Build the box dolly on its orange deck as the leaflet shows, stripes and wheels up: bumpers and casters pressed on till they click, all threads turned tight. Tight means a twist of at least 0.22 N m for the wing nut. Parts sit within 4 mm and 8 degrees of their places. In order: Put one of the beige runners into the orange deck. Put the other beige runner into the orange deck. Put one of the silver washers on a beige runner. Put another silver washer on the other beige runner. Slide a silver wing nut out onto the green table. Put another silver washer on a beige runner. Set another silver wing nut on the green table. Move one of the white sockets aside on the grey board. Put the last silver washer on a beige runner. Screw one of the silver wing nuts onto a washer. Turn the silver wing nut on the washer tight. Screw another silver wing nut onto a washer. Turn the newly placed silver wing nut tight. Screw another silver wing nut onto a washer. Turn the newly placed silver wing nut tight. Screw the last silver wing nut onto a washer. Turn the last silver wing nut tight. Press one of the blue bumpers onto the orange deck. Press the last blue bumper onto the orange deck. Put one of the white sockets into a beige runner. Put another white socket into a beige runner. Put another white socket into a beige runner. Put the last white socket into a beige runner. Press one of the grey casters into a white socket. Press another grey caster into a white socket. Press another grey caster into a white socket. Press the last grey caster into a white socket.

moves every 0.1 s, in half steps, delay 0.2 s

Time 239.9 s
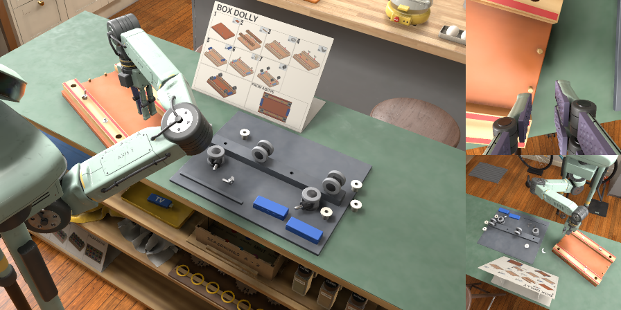C544 R444724522513599490576483438023e479680451

R609502431492514491500e499484414
R612502428492514491500e492478413
R610502426492514493500
R606508431492514493500
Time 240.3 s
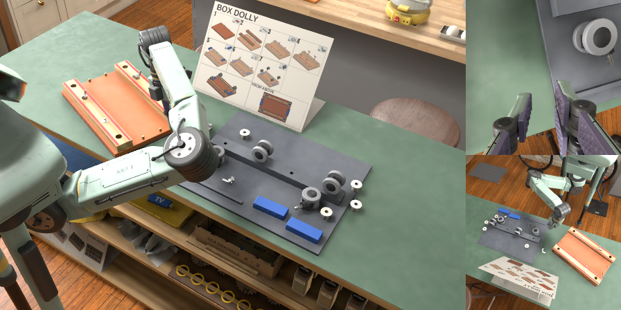C544 R467725507517597483568476431023e481680432

R606518431491514492500
R587534443492512493500
R563558459495508496500
R535566478498504496500
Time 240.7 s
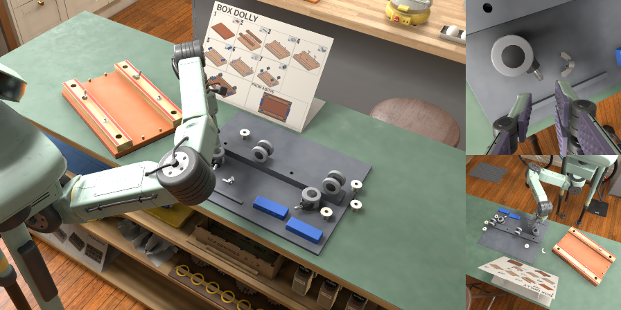C544 R491726491519595476560469426023e480680417

R516554490
R503530500
R499514502
R499504502500500500500
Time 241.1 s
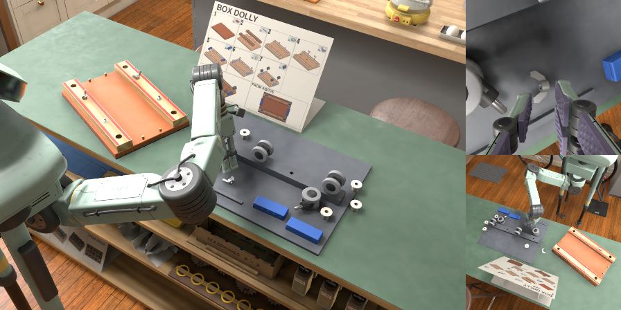C544 R500738485520594473556466424023e481686412

R500500500
hold
hold
hold
hold
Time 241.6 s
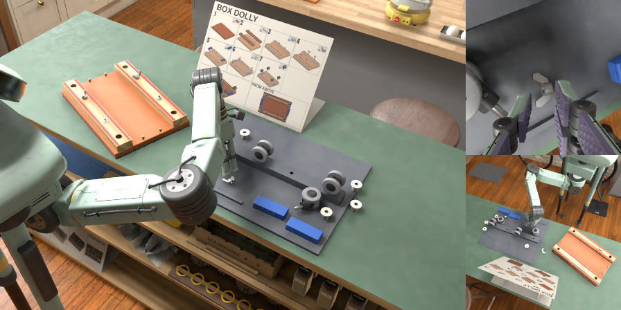C544 R500740485520594473556466424023e481687412

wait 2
R498510496500498500500
R495518490
R492524488500498500500
R491526486500496500500
R495522490
R498516496
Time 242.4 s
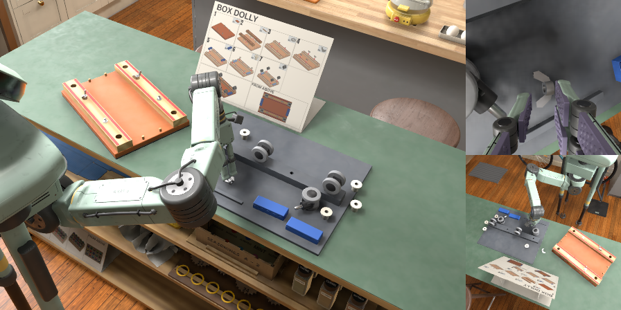C544 R499743483521594473557466425023e481688410

R501508498
R501504498
R504504495
R505504494
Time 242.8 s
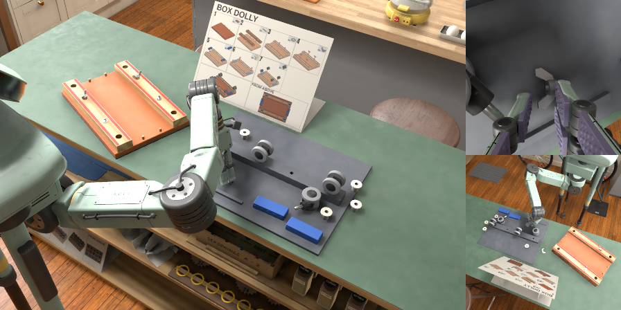C544 R498746482521594473558466426023e482689408

R505502491505500504500
R505502491509500508500e493500475
R505504491512500511500e490498470
R505504494514500512500e490500470
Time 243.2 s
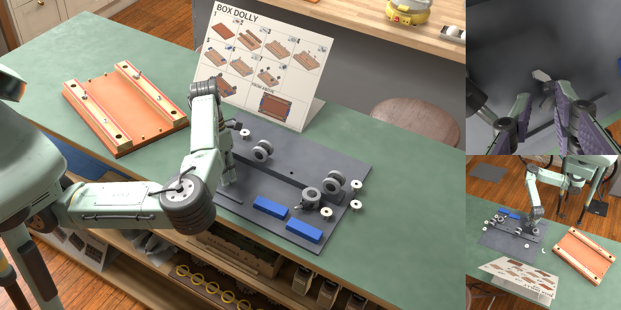C544 R499747481521594474558467425023e481690407

R504504495515500513500e491506471
R505504494515500513500
R507500492514500512500
R507494492511500509508
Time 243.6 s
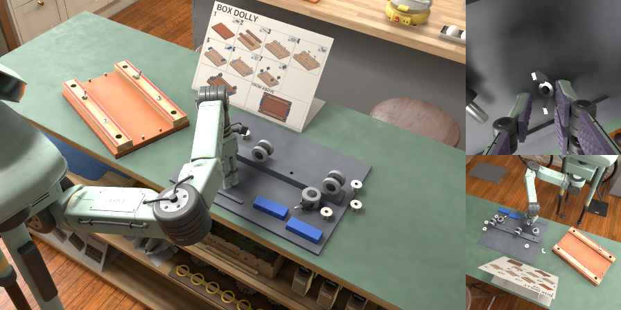C544 R500747479513598484560479423023e479690400

R507480495508500507500
R506468500506500505500
R513462503510500506500
R520468504515500510500
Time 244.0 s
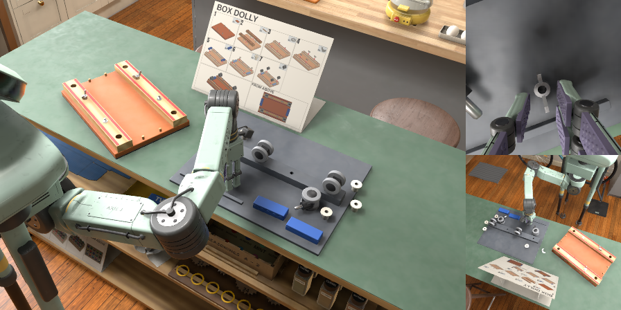C544 R502746478506600492561490421029e478692395

R516482503
R506496502503500503500
R502498501
hold
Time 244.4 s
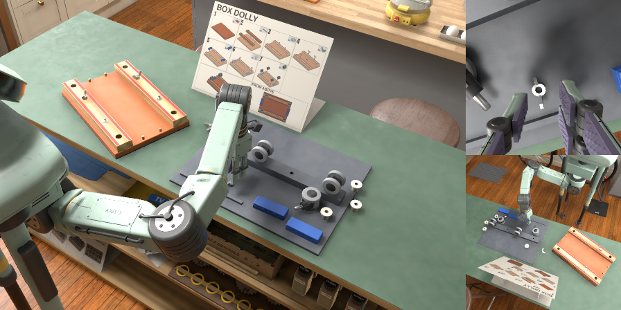C544 R505739479500600500561500421031e477693394

hold
hold
R497508503500488500500
R496516505500474500500
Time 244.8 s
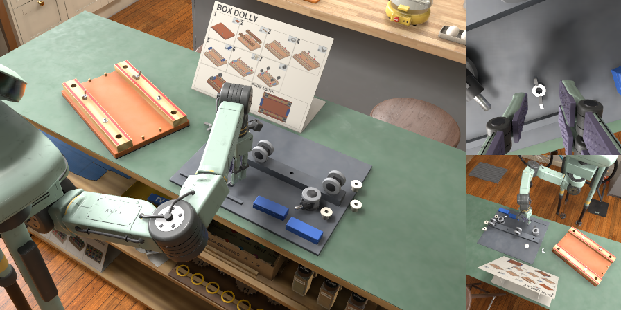C544 R505739479500600500561500421031e478693394

R496526505500472500500
R496534505500474500500
R497538503500484500500
R499534502
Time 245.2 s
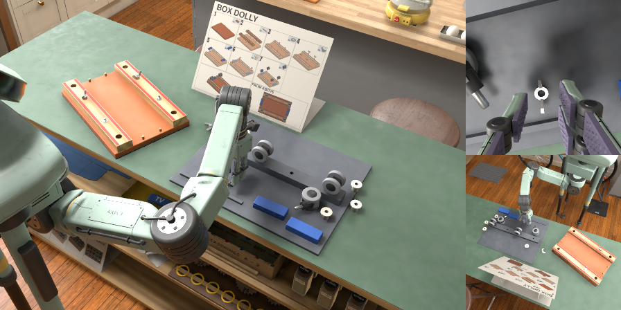C544 R504742479500600500572500431031e478696394

R498520499
hold
hold
R500500500500500500470
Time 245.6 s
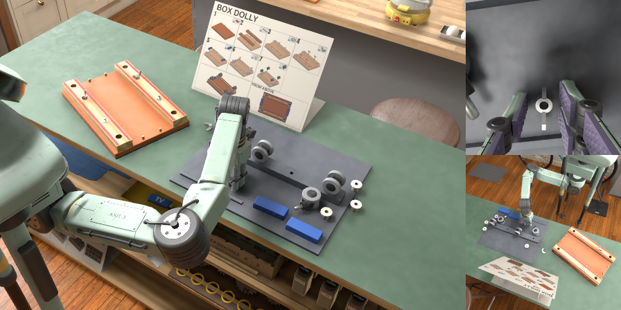C544 R504749480500600500577500436031e479699394

hold
hold
hold
hold
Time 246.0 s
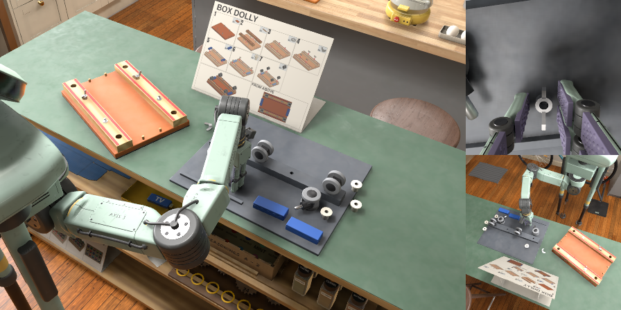C544 R504749480500600500577500436024e479699394

hold
hold
hold
hold
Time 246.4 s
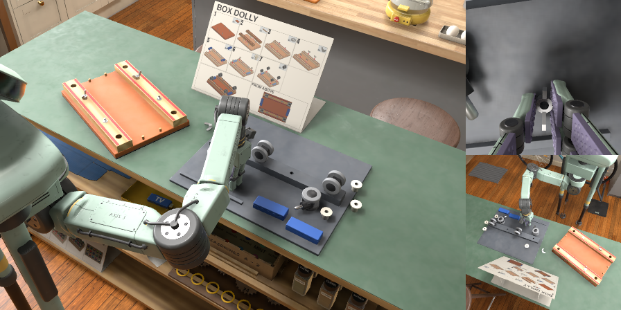C544 R504749480500600500577500436014e479699394

hold
R500484500
R496466502500494500500
R481444510500474500500
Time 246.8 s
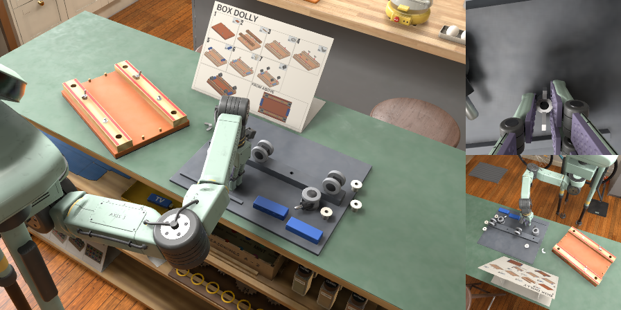C544 R504749480500600500577500436013e479699394

R463432521500450500500e497460519
R445444532500426500500e497456524
R432464538499410502500
R426480542499402502500
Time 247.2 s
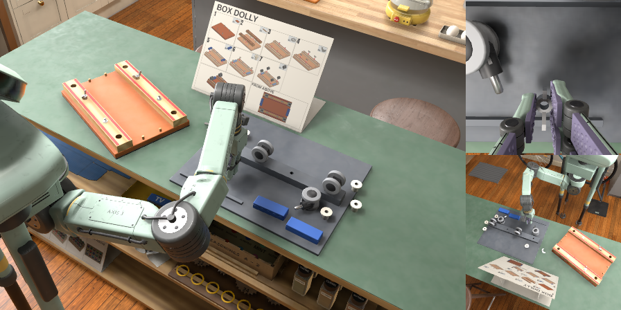C544 R500738482500600500588500452013e478694396

R424488545500398500500e509488535
R425494543500398500500e507482538
R423494542500398500500e514502544
R423496542502398501500e520522553
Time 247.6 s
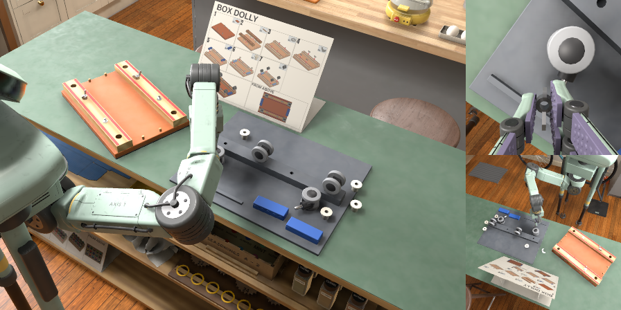C544 R485732491500600500598500521013e480690403

R426496542500400503500e510494552
R425494543499400502500e506484556
R423494542500400500500e510502565
R425496543502400501500e510510567
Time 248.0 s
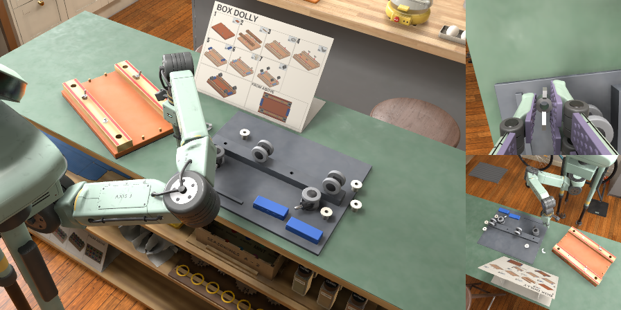C544 R468731500500600500556500583013e483690414

R426494542502398501500e500490567
R425494540500400500500e499492571
R425494540500400500500e501510581
R426496542502400501500e495508581
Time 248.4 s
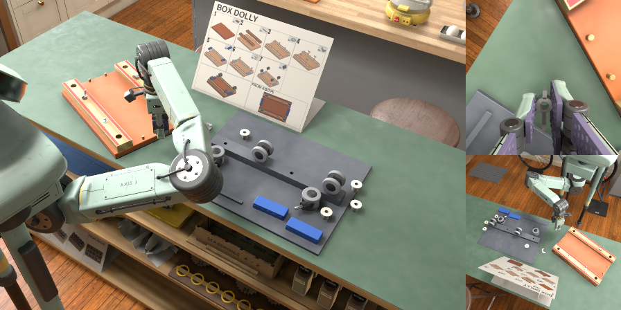C544 R452730510500600500482500598013e484688428

R425496543502400501500e486488573
R423494542500400500500e483492580
R423494542500398500500e482510590
R425494543502398501500e476502582
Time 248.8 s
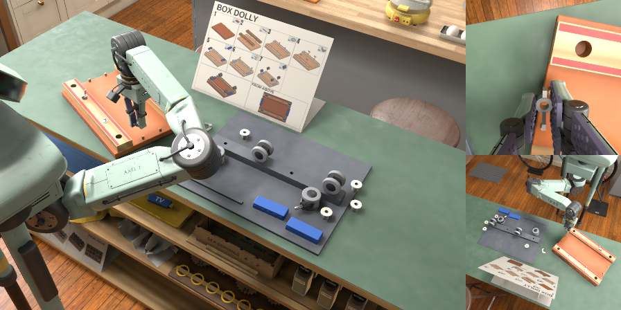C544 R435729519500600500420500560013e483688445

R426496542502400501500e468488573
R432494538500408500500e468498573
R437496535500416500500e471510570
R453498526502436501500e478514552
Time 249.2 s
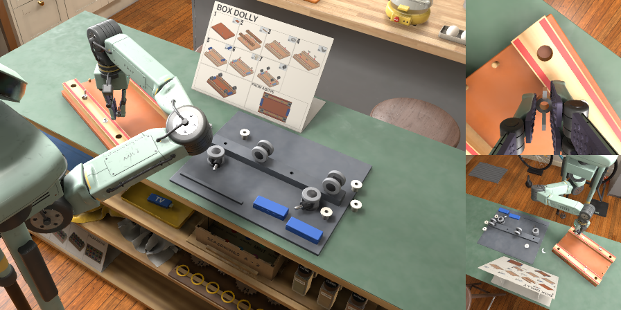C544 R419728528500600500401500488013e478687463

R471498515502460501500
R486498507502482501500
hold
hold
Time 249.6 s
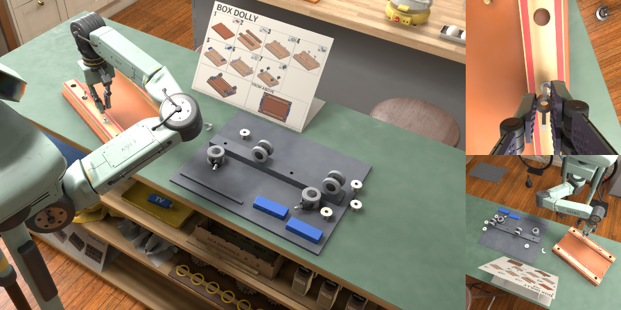C544 R409727534500600500418500443013e473690475

hold
hold
R507516495
R511532491
R508540491
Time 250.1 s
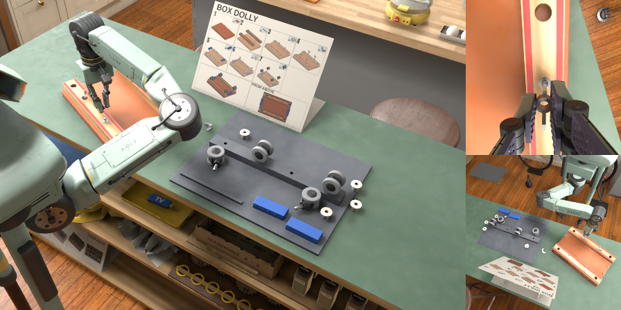C544 R408727534500600500419500441013e472690476

R504536495
R501524498
R501512498
R501510498
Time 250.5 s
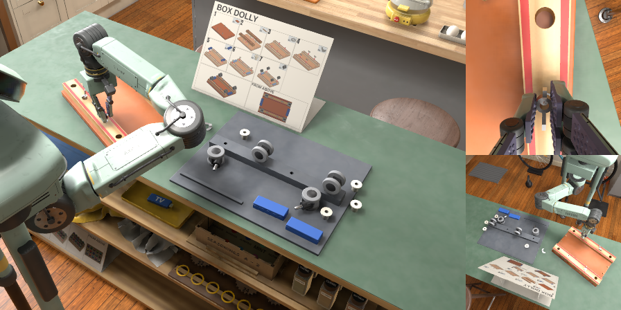C544 R410735533500600500419500441013e475694474

R500512500
R500512500
hold
hold
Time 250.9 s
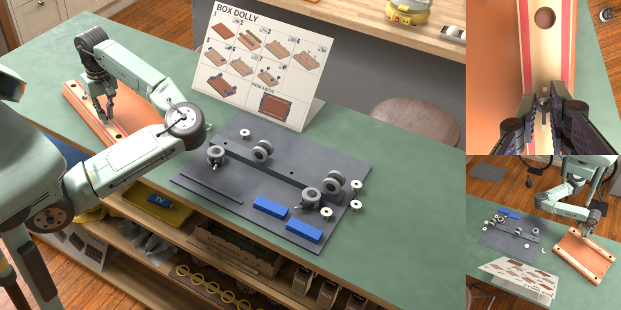C544 R410736533499600500419500441013e475695473

R500502500
R500490500
R500468500
R498450499
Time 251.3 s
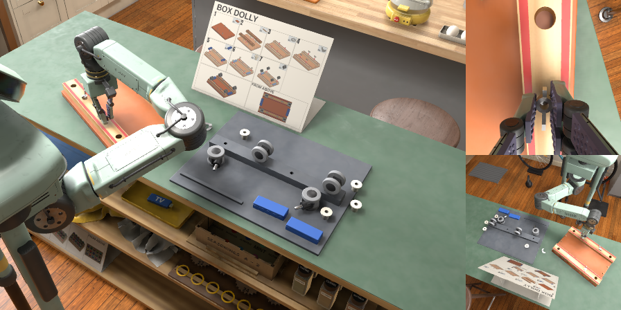C544 R410736533499600500419500441013e475695473

R500458500
R500472500
R499488502
hold
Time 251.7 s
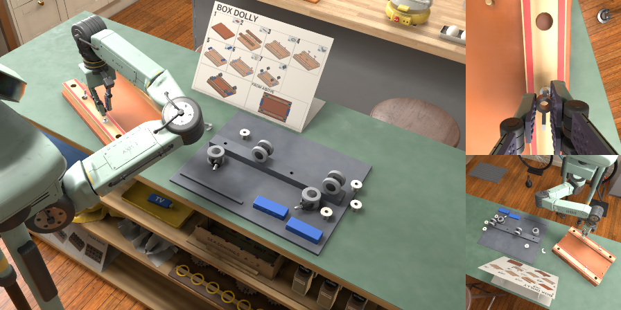C544 R410727533500600500419500441013e474691474

R500500500
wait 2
R495516503
R492534506
R493542505
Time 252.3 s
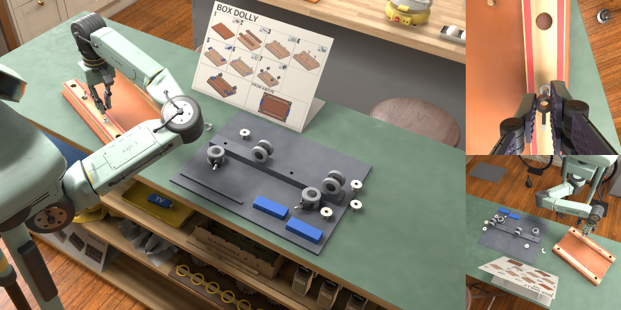C544 R410727533500600500419500441013e474690474

R496538502
R499524502
R499512502
R500510500
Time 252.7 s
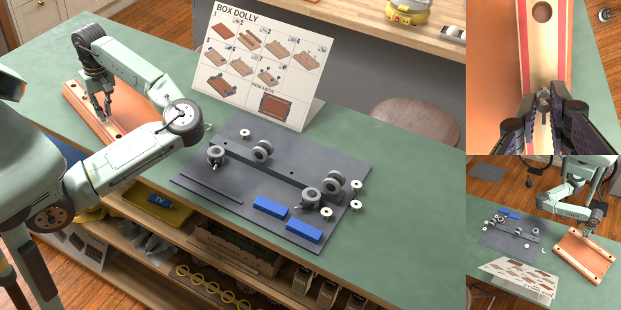C544 R408735534500600500419500441013e474694475

R500512500
R500510500
hold
hold
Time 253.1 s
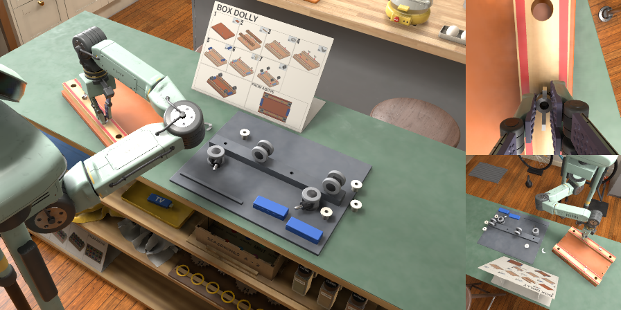C544 R408737534499600500419499441013e474696475

R500500500500550500500
R500500500498598499500e495456485
R500500500498618499500
R500500500500618500500
